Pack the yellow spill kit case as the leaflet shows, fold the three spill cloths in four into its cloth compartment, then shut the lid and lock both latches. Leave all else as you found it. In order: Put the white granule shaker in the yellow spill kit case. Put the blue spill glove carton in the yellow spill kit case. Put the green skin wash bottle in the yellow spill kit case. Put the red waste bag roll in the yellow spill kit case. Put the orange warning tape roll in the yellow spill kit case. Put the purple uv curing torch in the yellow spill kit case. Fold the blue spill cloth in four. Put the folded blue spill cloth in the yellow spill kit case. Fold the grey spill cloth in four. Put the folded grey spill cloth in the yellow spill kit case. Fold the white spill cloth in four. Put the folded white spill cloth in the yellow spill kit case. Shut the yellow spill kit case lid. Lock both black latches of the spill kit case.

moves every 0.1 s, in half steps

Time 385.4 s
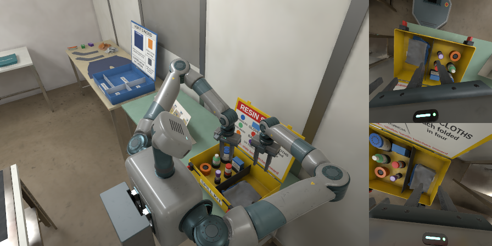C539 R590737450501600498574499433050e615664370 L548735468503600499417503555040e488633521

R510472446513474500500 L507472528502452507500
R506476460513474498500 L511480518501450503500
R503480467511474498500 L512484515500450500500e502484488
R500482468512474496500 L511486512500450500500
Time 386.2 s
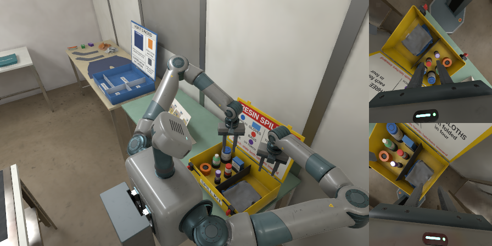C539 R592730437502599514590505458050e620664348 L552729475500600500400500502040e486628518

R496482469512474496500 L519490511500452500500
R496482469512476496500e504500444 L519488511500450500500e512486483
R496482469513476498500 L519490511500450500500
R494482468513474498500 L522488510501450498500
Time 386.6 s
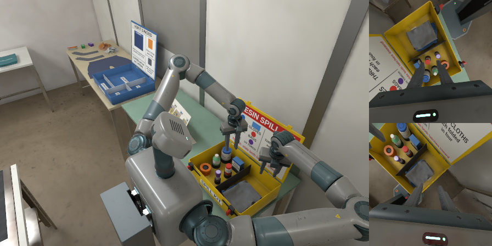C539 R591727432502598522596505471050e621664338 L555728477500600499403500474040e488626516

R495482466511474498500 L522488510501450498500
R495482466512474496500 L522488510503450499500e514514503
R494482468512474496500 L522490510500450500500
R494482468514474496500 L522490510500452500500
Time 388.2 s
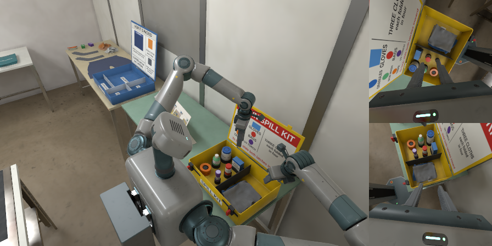C539 R590719416493591542599500516050e618669308 L567723482500600500457500410040e493626513

hold
hold
R496498501 L496498501
hold
R495498502
L496500501
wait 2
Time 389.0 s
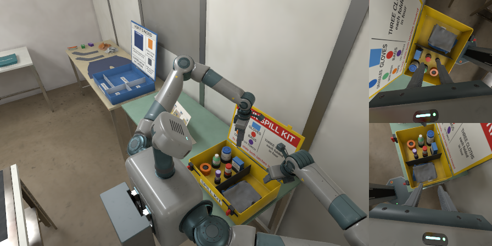C539 R590719417493591542599500516050e618669308 L567723482500600500457500410040e493626513

hold
hold
B500502500
B500506500
L496498501 B500511500
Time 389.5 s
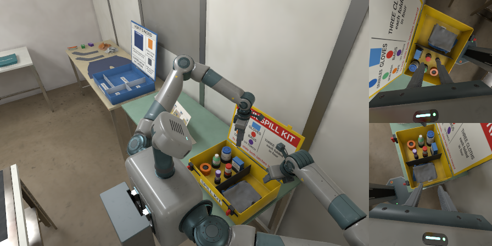C539 R589719417493591542599500516050e618669309 L567723483500600500457500410040e492626514

R495498502500500500500 B500515500
B500519500
B500524500
B499529501
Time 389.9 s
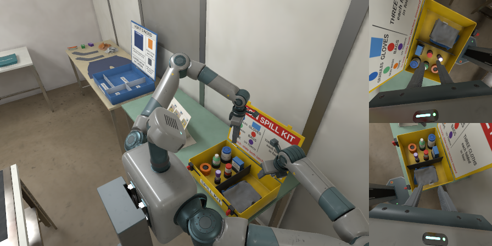C539 R584719425493591542599500516050e613669315 L561723490500600500457500410040e488626521

B499533501
B499536500
B500540500
B500544501
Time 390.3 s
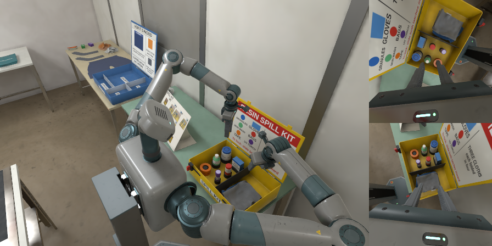C539 R575719437493591542599500516050e605670327 L552723503500600500457500410040e479626532

B500548501
B499551500
B499555500
B499558501
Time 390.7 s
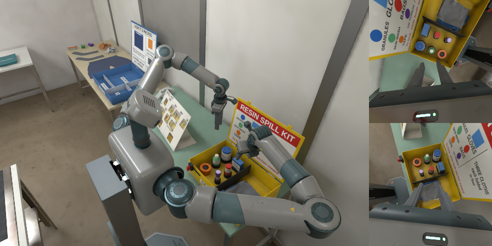C539 R563719455493591542599500517050e593670344 L540723521500600500457500410040e467626549

B500561501
B499563501
B499566501
B499569501
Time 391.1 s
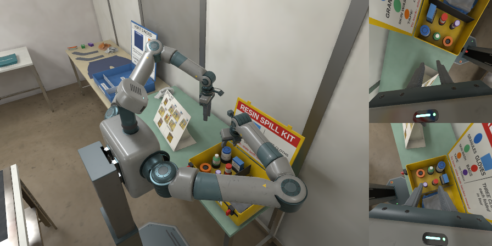C539 R548719477492591542599500517050e579670366 L525723542500600500458500409040e452626570

B500572501
B499574501
B499575501
B499576500
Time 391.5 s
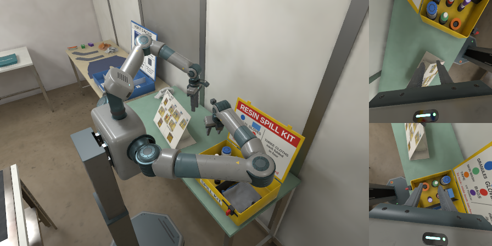C539 R530719502492591542599500517050e561670390 L506723568500600500458500409040e434626595

B500578500
B499579501
B499580501
B499580501
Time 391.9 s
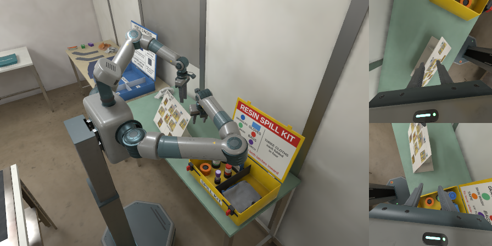C539 R511719529492591542599500517050e543670417 L488723594500600500458500409040e415626621

B499581501
B499581501
B499581501
B499580501
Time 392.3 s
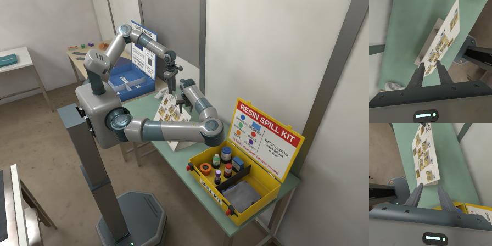C539 R491719556492591542598500518050e524670444 L468723621500600500458500409040e396626648

B499579501
B499578501
B499577501
B499576501
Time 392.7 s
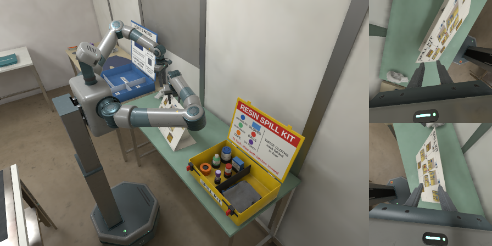C539 R473719582492591542598500518050e505670471 L449723648500600500459500409040e377626674

B500574501
B500573501
B499570501
B499568500
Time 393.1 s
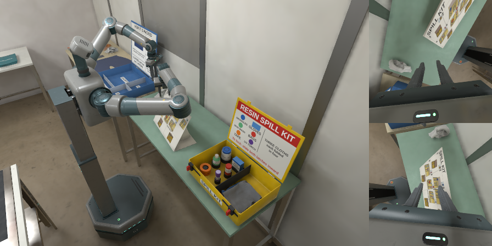C539 R455719607492591541598500518050e488670496 L431723672500600500459500409040e359626699

B499565500
B499563501
B499560501
B500556501
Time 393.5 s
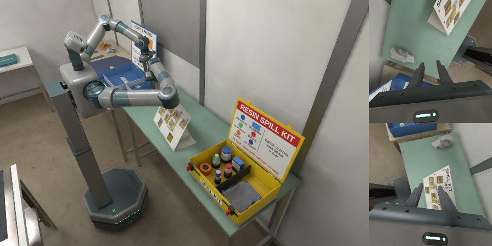C539 R440719627492591542598500518050e472670517 L416723693500600500459500409040e343626720

B500553500
B499550501
B499546500
B500542500
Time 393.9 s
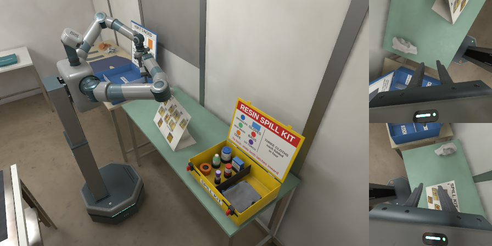C539 R428719644492591541598500518050e460670534 L404723709500600500459500409040e331626737

B500538500
B499535501
B499530501
B500526500
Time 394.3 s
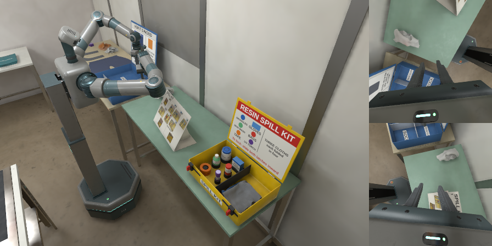C539 R420719655492591541598500518050e452670546 L396723720500600500459500409040e322626748

B500522500
B500518500
B500513500
B500508500
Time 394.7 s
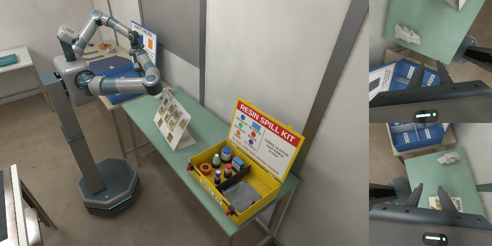C539 R416719661492591541598500518050e447670552 L392723726500600500459500409040e318626755

hold
hold
hold
L503504499500496500503
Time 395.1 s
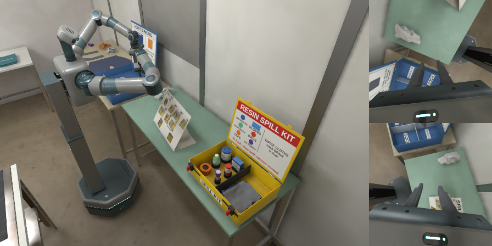C539 R416719660492591542598500518050e447670553 L392723725500600500459500409040e317626755

L505514504500492500500
L513532511500482500500
L523548514500474500500
L532564517500466500500e542552508
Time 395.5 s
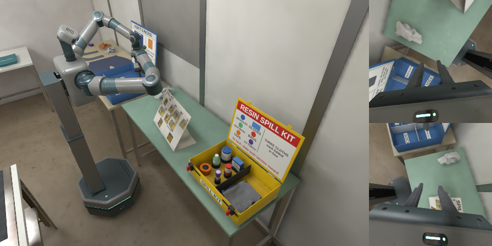C539 R416719661492591542598500518050e447670552 L395729727500600500469500405043e320628755

L540576520500460500500e547566510
L542582521501456498500e551568507
L543584521501454498500e551574505
L543584521501452498500e549580506
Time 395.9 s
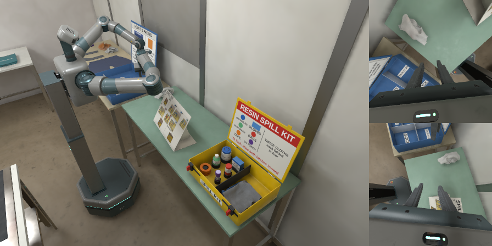C539 R416719661492591542598500518050e447670553 L402742731500600500493500400043e327638756

L543584521501452498500
L543586521501452498500
L543586521503454499500
L542586521502454501500e547582493
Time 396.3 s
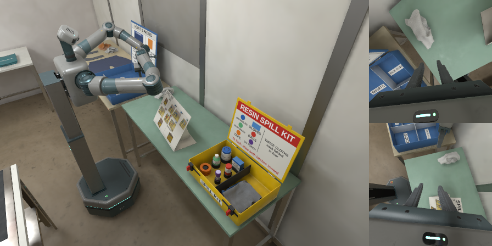C539 R416719661492591542598500518050e447670552 L410757734500600500520500402043e335650756

L538586519500456500500e542588495
L530590517501460498500e537590496
L523594514501468498500e533578490
L518596510501476498500
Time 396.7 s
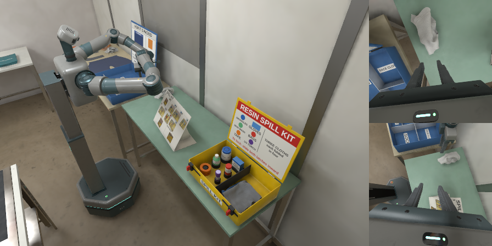C539 R416719661492591542598500518050e447670552 L415772737499600500541500409043e341663755

L513598506501480498500
L509598505501480498500e522590493
L507598505501480498500e517594493
L507596505501482498500
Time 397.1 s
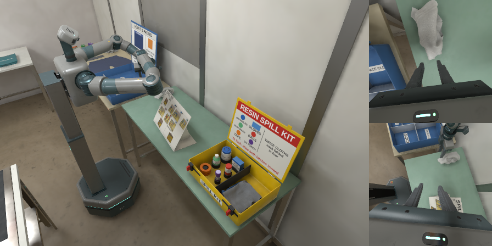C539 R416719660492591542598500518050e447670552 L417789738499600500551500414043e345676754

L504592506501484498500
L503574503
L499558502501494498500
L498544499
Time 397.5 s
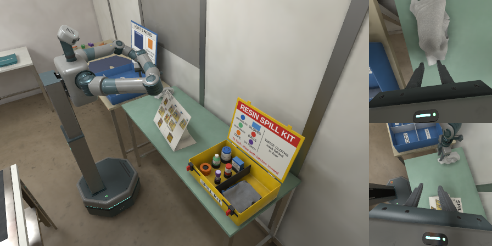C539 R416719660492591542598500518050e447670552 L418801738500600500556500417043e347687752

L498538499
L498534499
L496530499
L497522501
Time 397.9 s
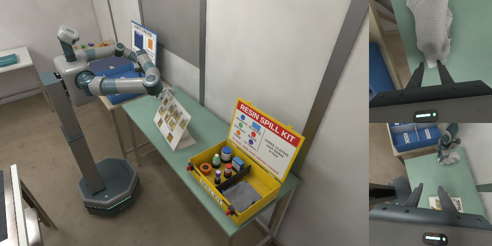C539 R416719660492591542598500518050e447670552 L418807738500600500557500418043e348691751

L496514501
hold
hold
hold
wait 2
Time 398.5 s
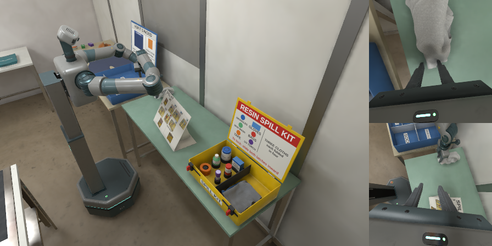C539 R416719660492591542598500518050e447670552 L418808738500600500557500418043e348693750

hold
L496504501502500501492
hold
hold
L496504501499500502500
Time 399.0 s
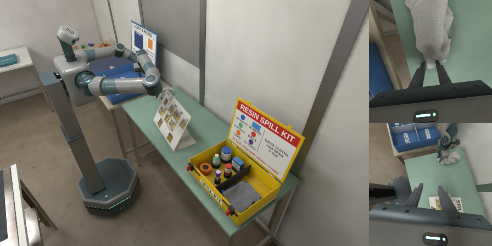C539 R416719660492591542598500518050e447670552 L418808738501600500557500418035e348693750

L496504501499500502493
hold
hold
L496504501500500500490
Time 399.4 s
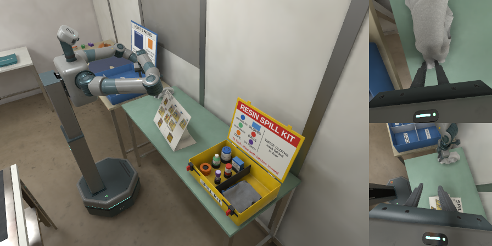C539 R416719660492591542598500518050e447670552 L418808738500600500557500418028e348693750

L496504501500500500490
L496504501500500500493
hold
L495504502502500501494
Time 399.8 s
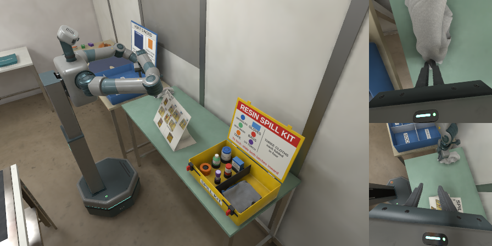C539 R416719660492591542598500518050e447670552 L418808738500600500557500418012e348693750

L495504502502500501494
hold
hold
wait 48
R497498503500500500510 L494498500
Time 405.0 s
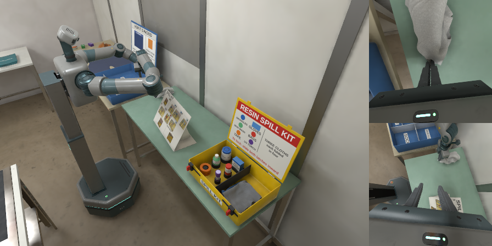C539 R416719660492591542598500518050e447670553 L418808738500600500557500418004e348693750

R497500503502500501500 L494490500
R496500505504498501500 L494474500500502500500
R494502506506498500500 L494456498
R493502508510498501500 L494436498500504500500
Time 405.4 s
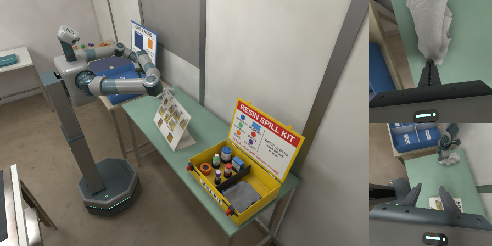C539 R416719661491590543598501519060e447671552 L418805738500600500556500417003e347690751

R492502512512496502500 L494420498500504500500
R493504514514496503500 L492412497499506502500
R492504516514496503500 L495406496497506501500
R493504514514496503500 L494406498497506501500
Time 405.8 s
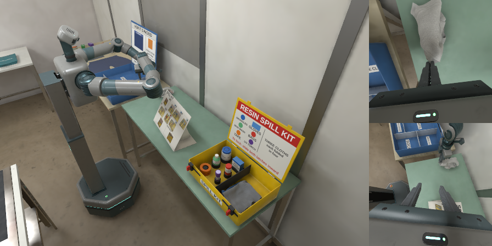C539 R415720663489586549598500521060e446674550 L417792738500600500554500416003e345681754

R493504514514496503500 L492404497498506499500e489440509
R493504514516496501500 L491404497500506500500
R491506514516496501510 L489402496500506500500
R492506512514496503500 L485404495500510500500
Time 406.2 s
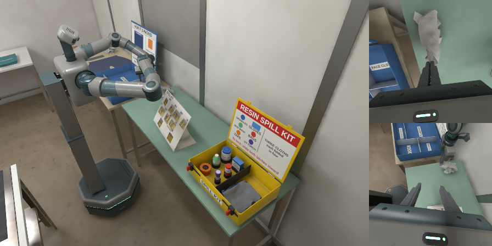C539 R415721666487582556597500523071e446677547 L417776737500600500551500414003e342670755

R494506513514496503500 L484406492500514500500
R495506515511496504500 L481408493501520498500
R495506513511496504500 L479408493501526498500
R494506513511496504500 L477406492499530496500
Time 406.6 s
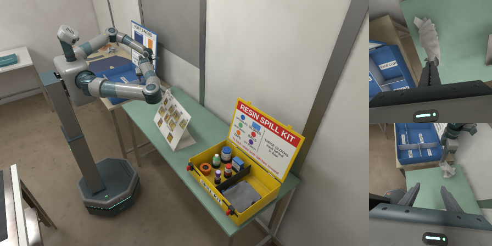C539 R414722668483577561597500526070e445680545 L414761736501600500542500409003e337660758

R494506511511496504500 L474408489499532496500
R494506511512496502500 L472408488501532496500
R496506511510496501500 L472408488501534496500e468450506
R496506511510496501500 L472408488501534496500e466450505
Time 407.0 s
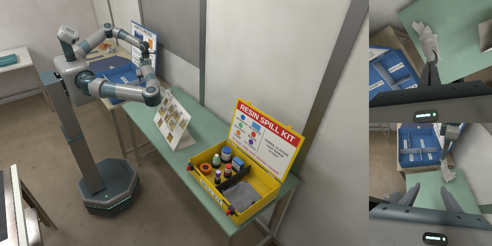C539 R414723669481573566596500528070e445683543 L410746734504600501525500403003e331652760

R497508509509496503500 L472410488501532496500e464454507
R496508511511496504500 L470410488501532496500e464458507
R497506509511496504500 L472410490499532496500e465460505
R496506511511496504500 L470408488499532497500e465464505
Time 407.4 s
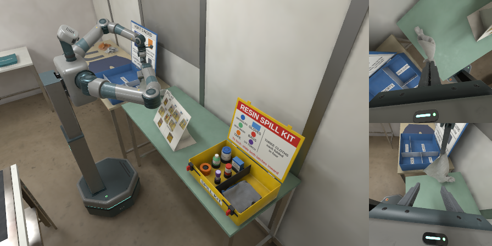C539 R414725671477569569595501530070e444686541 L406731733506600500506500400003e324643761

R496506511509498503500 L472408488499532496500e465466503
R496508511509498503500 L472408488501532496500
R496508511510496501500 L472408488501534496500
R497506509512496502500 L470410488501532496500
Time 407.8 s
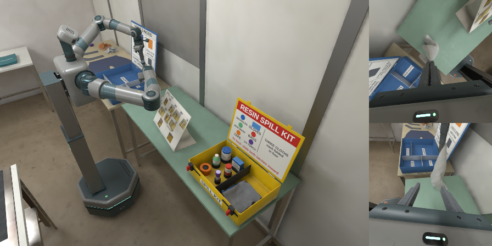C539 R414726673475564573595501532070e444689540 L402716731509600499487500401003e317637761

R495506509511496504500 L470408488501532496500
R497506509511496504500 L470410488501532496500
R497506509509496503500 L470408488501532496500
R497506509509496503500 L472412488499532497500e474470495
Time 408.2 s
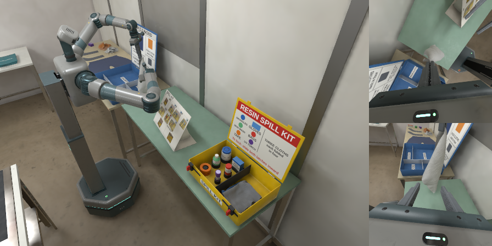C539 R413728675472559576594500535070e443692539 L398702729511599498469502405003e311632762

R497506509509498503500 L474414489499530496500
R495506509509498503500 L476424490501528498500
R495504507508498501500 L480436491501524498500
R496502505 L484454492501516498500
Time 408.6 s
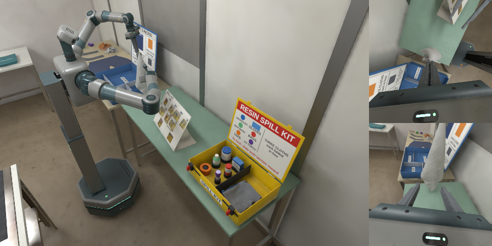C539 R413729676470554578593500536070e442695539 L394689727512599497454503411003e307627761

R497500503504498501500 L489468496501510498500
hold
R497500501
hold
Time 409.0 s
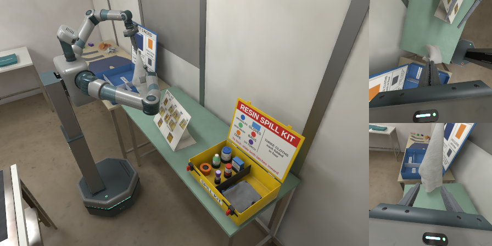C539 R413729677469553579593500537070e442696539 L393685726513599496450503413003e306626761

hold
hold
hold
hold
